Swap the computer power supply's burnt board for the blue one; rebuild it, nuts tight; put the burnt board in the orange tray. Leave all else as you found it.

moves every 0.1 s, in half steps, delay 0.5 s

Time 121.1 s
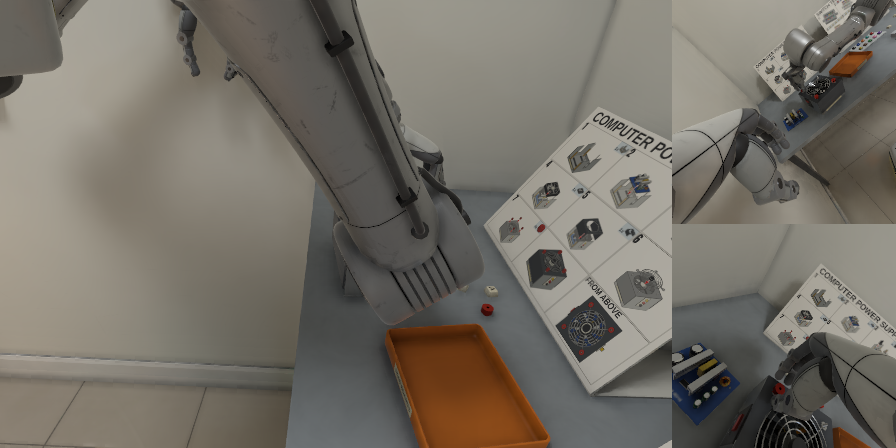C530 R540584412504600500599496513020t516533635i526568636m507569636r489544571e521552322 L447544456500600500401500510049t513482634i525416635m506416635r489416631e356542432

R500498498500454500500t502516495i498493497m499495496r500500497
R502498496500430500500t502517495i498493497m499494497r500500497e565474439
R504498496500412500500t501516495i498493497m500493497r500500497
R504498496502400502500t501516495r500500497
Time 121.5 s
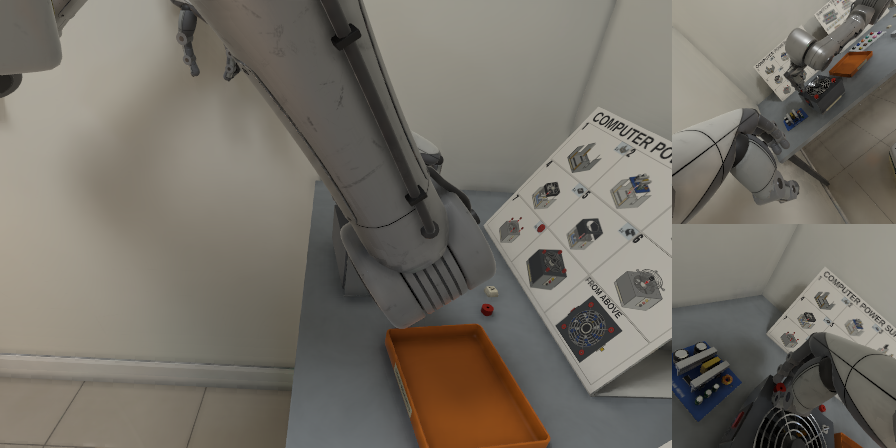C530 R540584412505600501598495518012t516535635i526562636m507564636r489544571e522551321 L447544456500600500401500510049t513482634i525416635m506416635r489416631e356542432

R502498496502396502500t501516495r500500497e591424432
R502496496502398502500t501516495i499494498m500494498r500500497
R502498498502396502500t501515495m500494497r500501497
R502498498502398504500t501515495r500501497
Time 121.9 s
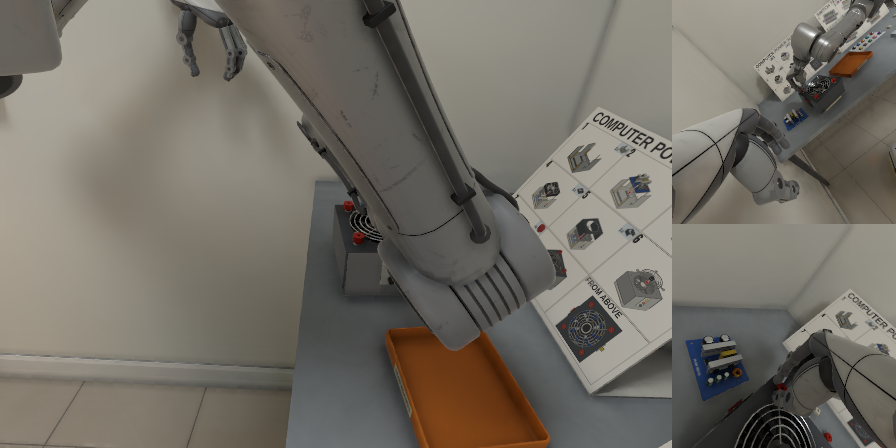C530 R540585412505600501584495554009t516537634i525561635m506563635r489544568e530549313 L447544456500600500401500510049t513482634i525416635m506416635r489416631e356542432

R500498498502402504500t500515495r500501497
R500498500500408504500t500515495
R502498500500418502500t500515495r500501498
R504496500500424502500t500516495m500494498
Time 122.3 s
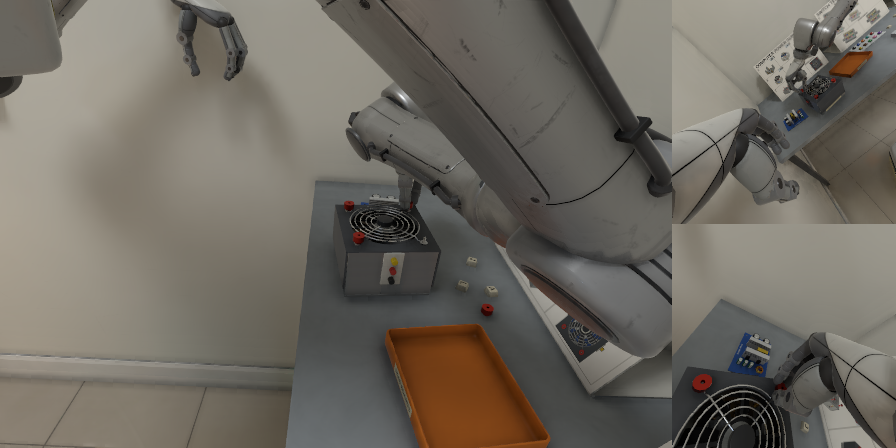C530 R540585412503600503527496596009t516538634i525561635m506564635r489544564e548534300 L447544456500600500401500510049t513482634i525416635m506416635r489416631e356542432

R504496500500418502500t500516495r499502499e497474572
R500496502500408502500t500515495
R496496502498400504500t500514495
R496496502498396502500t500514495m500493497
